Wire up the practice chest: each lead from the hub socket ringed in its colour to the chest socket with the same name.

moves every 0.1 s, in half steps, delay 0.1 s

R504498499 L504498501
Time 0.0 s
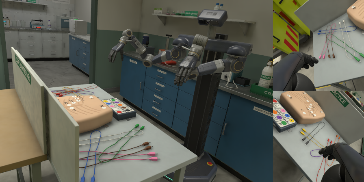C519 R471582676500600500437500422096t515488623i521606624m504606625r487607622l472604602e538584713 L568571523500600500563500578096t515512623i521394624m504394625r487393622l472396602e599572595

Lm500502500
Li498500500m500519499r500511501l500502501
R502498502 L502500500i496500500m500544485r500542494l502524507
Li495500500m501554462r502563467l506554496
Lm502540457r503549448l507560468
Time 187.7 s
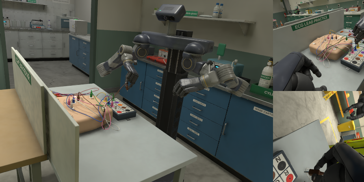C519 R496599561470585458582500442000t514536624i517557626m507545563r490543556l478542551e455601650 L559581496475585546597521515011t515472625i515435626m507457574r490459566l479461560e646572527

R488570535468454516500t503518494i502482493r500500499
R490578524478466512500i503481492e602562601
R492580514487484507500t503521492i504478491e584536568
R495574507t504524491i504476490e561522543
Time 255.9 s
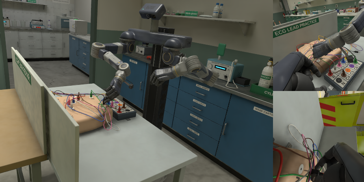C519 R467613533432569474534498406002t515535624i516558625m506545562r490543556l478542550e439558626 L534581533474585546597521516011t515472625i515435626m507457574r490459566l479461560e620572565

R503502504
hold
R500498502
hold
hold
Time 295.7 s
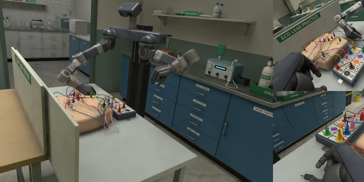C519 R435635611532570564589500455011t515528624i515565625m506544574r490540566l479539559e399586662 L535581536476595522597521516011t515472625i515435626m507457574r490459566l479461560e585565596

R501506504
hold
hold
R504506509498498500500
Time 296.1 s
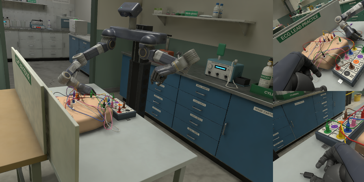C519 R435636611532571563589500455011t515528624i515565625m506544574r490540566l479539559e399586662 L535581536476595522597521516011t515472625i515435626m507457574r490459566l479461560e585565596

R507514517498496500500
R508520519498496500500
R510520519498496500500
R507518517
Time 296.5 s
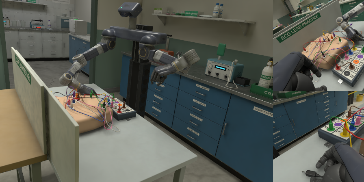C519 R436640613530571563590500457011t515528624i515565625m506544574r490540566l479539559e399588664 L535581536476595522597521516011t515472625i515435626m507457574r490459566l479461560e585565596

R505512513
R504506509
hold
hold
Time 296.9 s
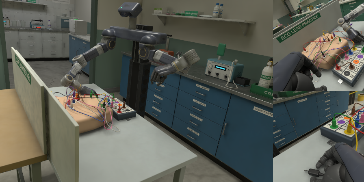C519 R437642615530572563591500458011t515528624i515565625m506544574r490540566l479539559e399590666 L535581536476595522597521516011t515472625i515435626m507457574r490459566l479461560e585565596

Rt500504500i500496500
Ri501495500
Rt500504500i501495500
Rt500504500i501495500
Rt500504500i500495500
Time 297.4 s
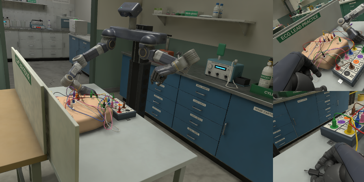C519 R437642615529572563591500458005t515532624i516560626m506544574r490540566l479539559e399590666 L535581536476595522597521516011t515472625i515435626m507457574r490459566l479461560e585565596

Rt500504500i500495500
Rt500505498i501494498
Rt501514495i503485494m500500497r500500497l500500498
Rt502523490i504477489
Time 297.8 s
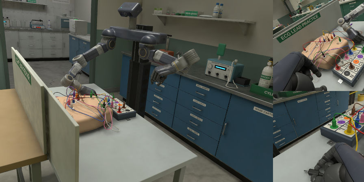C519 R437642615530572563591500458002t515533625i516558626m506544574r490540566l479539559e399590666 L535581536476595522597521516011t515472625i515435626m507457574r490459566l479461560e585565596

Rt503525490i504477489m500500497r500500497l501500497
Rt503525490i503476489m500500497r500500497
Rm500500497r500500497l501501498
Rt504524490m500500497r500500497l501501498
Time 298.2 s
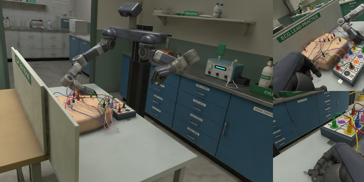C519 R437642615530572563591500458000t514535624i517557625m506544570r490540562l479539556e399590666 L535581536476595522597521516011t515472625i515435626m507457574r490459566l479461560e585565596

R498500502m500500497r500500497l500500498
Rm500500497l500500498
R500496502m500500497r500501497l500500498
R507478503
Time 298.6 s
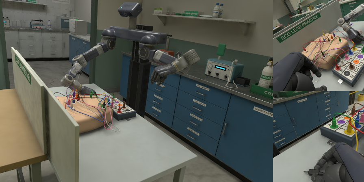C519 R437642615530572563591500458000t515535624i517557626m507544566r490540559l479540553e399590666 L535581536476595522597521516011t515472625i515435626m507457574r490459566l479461560e585565596

R513456502m500501498l500501498e486484503
R522434500e482476501
R530418496496502503500t505524490r499501499e480474504
R539406493483510509500e469474520
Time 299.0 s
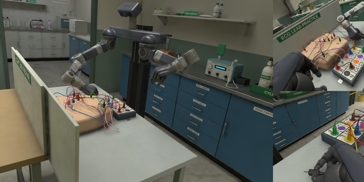C519 R441632615529572563591500458001t514535624i517557626m507545563r490541557l478541551e395586667 L535581536476595522597521516011t515472625i515435626m507457574r490459566l479461560e585565596

R545398491470518514500e459470532
R544398488463522519500m500500499r500502499l500501500e461462530
R543402480461524522500e470452514
R549412466460524526500
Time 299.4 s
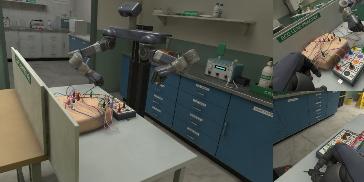C519 R449613611527585545585501448001t515535624i517557626m507545563r490542556l478541551e388580672 L535581536476595522597521516011t515472625i515435626m507457574r490459566l479461560e585565596

R557424455460524528500
R565442445465524529500
R572460438467522529500e532428441
R578474430469520528500e550432432
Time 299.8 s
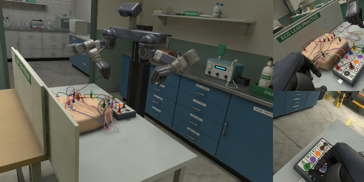C519 R462596598510599511573501432001t515535624i517557626m507545563r490543556l478542551e389562664 L535581536476595522597521516011t515472625i515435626m507457574r490459566l479461560e585565596

R581484424473520528500e571438424
R583494421475520527500e591442422
R583502421475520529500e604454427
R581508422474522533500e626460432
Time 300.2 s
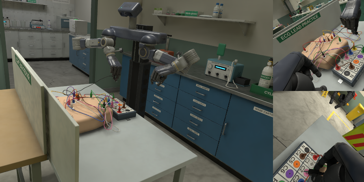C519 R477593582491599494564501423001t515535624i517557626m507545563r490543556l478542551e402552651 L535581536476595522597521516011t515472625i515435626m507457574r490459566l479461560e585565596

R578514426473524538500e641470441
R571526434472528544500e658484454
R562538441473530550500
R551564456475528550500
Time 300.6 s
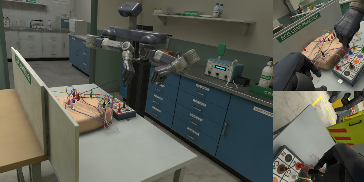C519 R494596565462590479549500413001t515535624i517557626m507545563r490543556l478542551e432545638 L535581536476595522597521516011t515472625i515435626m507457574r490459566l479461560e585565596

R535588471480522543500
R517594485487514527500
R503588493
R496574499499502504500e536542509
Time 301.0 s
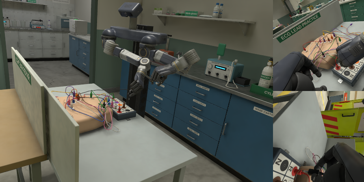C519 R502614556434572476534500406001t515535624i517557626m507545563r490543556l478542551e464559638 L535581536476595522597521516011t515472625i515435626m507457574r490459566l479461560e585565596

R496554501
R501526504
R501508504
hold
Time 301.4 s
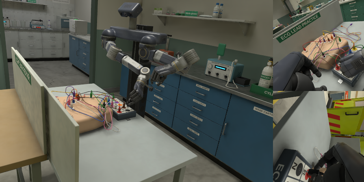C519 R502623556433571476534500406001t515535624i517557626m507545563r490543556l478542551e467562639 L535581536476595522597521516011t515472625i515435626m507457574r490459566l479461560e585565596

hold
R497498505t505524490
hold
R499500504492500501500
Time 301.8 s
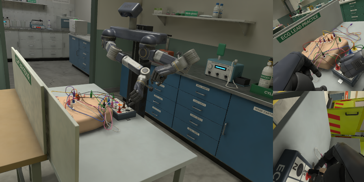C519 R502623556433571476534500406001t516535624i517557626m507545563r490543556l478542551e467562639 L535581536476595522597521516011t515472625i515435626m507457574r490459566l479461560e585565596

R500506508480500502500
R498510509480500500500
R497512507
R498512502
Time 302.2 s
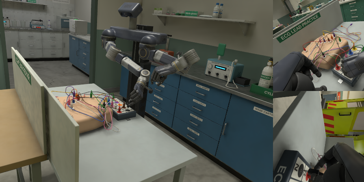C519 R502625557433568469534490406001t517535624i517557626m507545563r490543556l478542551e465563639 L535581536476595522597521516011t515472625i515435626m507457574r490459566l479461560e585565596

R500512502
R501508504
hold
R498500502
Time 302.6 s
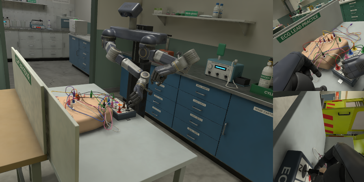C519 R501627557433567469534490406001t516535624i517557626m507545563r490543556l478542551e466565639 L535581536476595522597521516011t515472625i515435626m507457574r490459566l479461560e585565596

hold
hold
R499506504496500501500t504525490i505474487
R499512504494500499500t504526489i505473486
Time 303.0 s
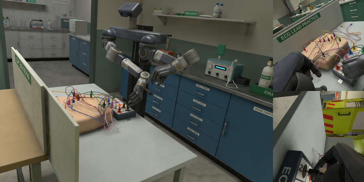C519 R501627557433567469534490406001t516535624i517557626m507545563r490543556l478542551e466565639 L535581536476595522597521516011t515472625i515435626m507457574r490459566l479461560e585565596

R499514506493500497500
R497514505495500497500t505526489
R497518505496500499500
R497522507496500499500
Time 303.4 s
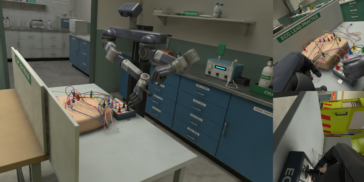C519 R501629557434567465534485407000t514536624i516557625m507545563r490543556l478542551e466567639 L535581536476595522597521516011t515472625i515435626m507457574r490459566l479461560e585565596

R495522507495500497500
R495522507495500497500
R495524507
R495526507500500498500t509524490
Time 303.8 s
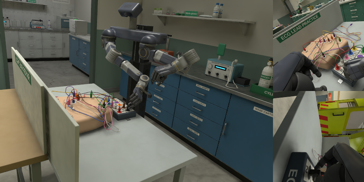C519 R502631557435566462534480408000t512537623i516558625m507545563r490543556l478542551e466568640 L535581536476595522597521516011t515472625i515435626m507457574r490459566l479461560e584565596

R495526507500500498500t506524490
hold
hold
R493518505
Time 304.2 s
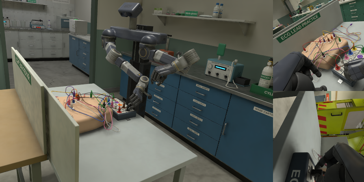C519 R502632557435565461533478408000t509538622i516559626m507545563r490543556l478542551e466569640 L535581536476595522597521516011t515472625i515435626m507457574r490459566l479461560e584565596

hold
Rt507517494i504478491
R495510505t502506499i501492498
R497502505t500499500i500501500
R498498502t500497500i499501500
R496496503t501496500i500502499
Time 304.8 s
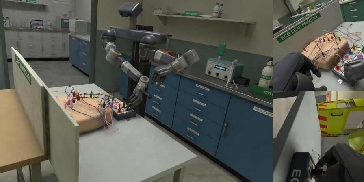C519 R502632557435566462533479408001t508537622i515561626m507545563r490543556l478542551e465569640 L535581536476595522597521516011t515472625i515435626m507457574r490459566l479461560e584565596

R498494502t501496500i500503499
R498494502t503494501i499505499m500499505r500498504l501498503
Rt505495502i500503500m500499504l500499503
Ri500501500m500499507r500498507l500499504
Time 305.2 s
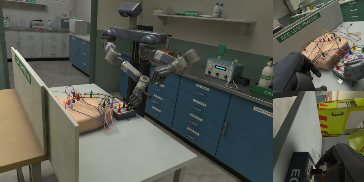C519 R502632557435566462533479408007t509533623i515564625m507544564r490543557l478541552e465568639 L535581536476595522597521516011t515472625i515435626m507457574r490459566l479461560e585565596

Rt503498501m500500505r500499504l500499502
Rt502499500m500500503r500500504l500500502
R501494504m500500502r500500502l501499504 Lt500501500i500499500
R506476511m500500502r500500502l501499503e506484497
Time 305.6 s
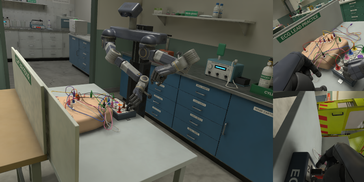C519 R502632557435566462533479408011t514529624i515566625m507543570r490541563l478540556e465568639 L535581536476595522597521516011t515472625i515435626m507457574r490459566l479461560e585565596

R511456516r500500502l501499503e497466496
R504430520503502493500m499500502
R488410521505502485500m499500502r500500501 L497500505
R459398520508502478500e412428486 L480502512e500502498
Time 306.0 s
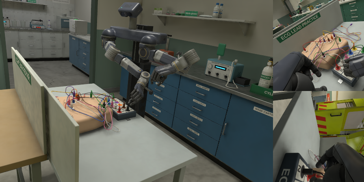C519 R503620560438569463532479408011t514529624i515566625m506543573r490541566l479539560e458558637 L535581536476595522597521516012t515472625i515434626m507457574r490459566l479461560e585565596

R434396518509502472500e387424495 L459506520502498500500e503512507
R416400518510502468500e373434508 L438512530506494499500
R404410520510502468500e366446523 L422518539508490499500
R395422528508502468500e365458538 L407520546510488498500
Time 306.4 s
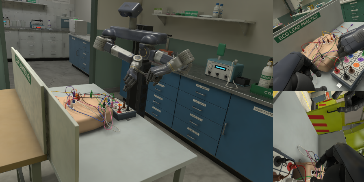C519 R489599564454583468527479406011t514529624i515566625m506543574r490541566l479539560e431543639 L525583540476594524596519519012t515472625i515434626m507457574r490459566l479461560e586569598

R389436539508502468500e362470555 L395524550510488498500
R387448550509502470500e365480570 L388524554510490500500
R385458558509502472500e372490585 L384524556510490500500
R386468564507502472500e380502598 L386524554510490500500
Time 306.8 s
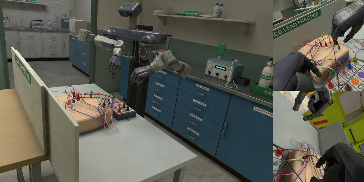C519 R465586573474593474521479405011t514529624i515566625m506543574r490541566l479539560e401538654 L502589551475592530594516529012t515472625i515434626m507457574r490459566l479461560e584573597

R387476570505502473500e389512612 L386526554508490500500
R386482574505502475500e401520624 L386526554508490500500
R386488576506502477500e417530632 L386526556508490500500
R388492578504502479500e433536639 L388524554508490500500
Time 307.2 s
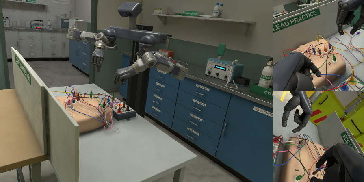C519 R444582586490597477516479404011t514529624i515566625m506543574r490541566l479539560e384540674 L479594562474590534593514535012t515472625i515434626m507457574r490459566l479461560e579575593

R391496580504502479500e449546642 L388526554507490503500
R391498582504502479500e468548642 L386526554507490503500
R394500583502502479500e485556637 L386526554508490500500e419504448
R396500585502500479500e502566628 L386526554508490500500e409504450
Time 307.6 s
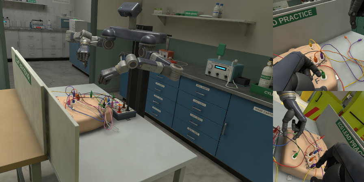C519 R421581604506598480511479403011t514529624i515566625m506543574r490541566l479539560e372549705 L454600574471588538590512543012t515472625i515434626m507457574r490459566l479461560e568574583

R397502589504500479500e513568614 L386528552506490501500e404500455
R399502590504502477500e525564599 L388528552507490503500e397502462
R404500593502502477500e530558586 L388528552509490502500e391510472
R409502599502500477500e534550573 L389530549509488502500e385516483
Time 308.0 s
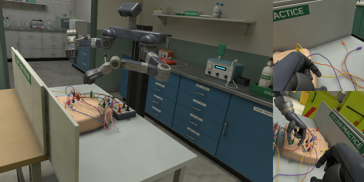C519 R396581625524595480506478403011t514529624i515566625m506543574r490541566l479539560e377567736 L426607587467585542586509550012t515472625i515434626m507457574r490459566l479461560e541575572

R413502602503500475500e534540561 L389532549509488502500e383522496
R424502606503500475500e532532551 L389532549509488502500e383528508
R435504608502500477500e531524545 L389534549509486502500e384532520
R451504599502500479500e527516538 L391534549509486502500e386532532
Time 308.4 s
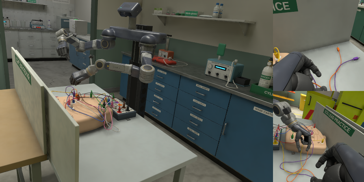C519 R379581648541589480501478403011t514529624i515566625m506543574r490541566l479539560e385575749 L401613599463581545582506557012t515472625i515434626m507457574r490459566l479461560e516580573

R465502586503500483500e522508528 L391534549509486502500e390530541
R480502565e516504521 L393538549509484504500e394528551
R488500543504500497500e509500515 L395542548511484504500e397524560
R496498521e503496506 L397544546511484504500e403520569
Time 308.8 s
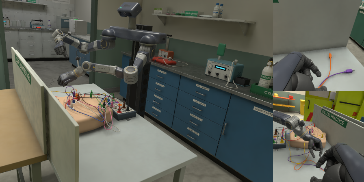C519 R372582665549585480499478402011t514529624i515566625m506543574r490541566l479539560e390576755 L376621611456576548576503565012t515472625i515434626m507457574r490459566l479461560e492586584

L403546545509484504500e409516576
L420544538507486505500e422512574
L437542530507488503500e439506566
L457538520
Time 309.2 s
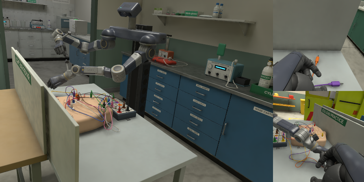C519 R371582667550585481499479402011t514529624i515566625m506543574r490541566l479539560e390576755 L356631622450572549570500571012t515472625i515434626m507457574r490459566l479461560e476588599

L476530511500496502500
L492518501
hold
hold
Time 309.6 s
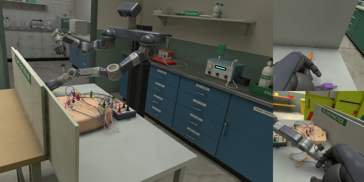C519 R371582667550585481499479402011t514529624i515566625m506543574r490541566l479539560e390576755 L351636625449571549569500573012t515472625i515434626m507457574r490459566l479461560e472589604

hold
R502500502
hold
L504498499
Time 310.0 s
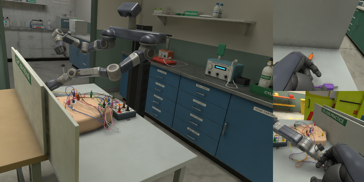C519 R371582667550585481499479402011t514529624i515566625m506543574r490541566l479539560e390576755 L351636624448571548568500573012t515472625i515434626m507457574r490459566l479461560e472589604

R504498499
L504498499
L504498499
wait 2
L500506508500502500500
L497514515498504500500
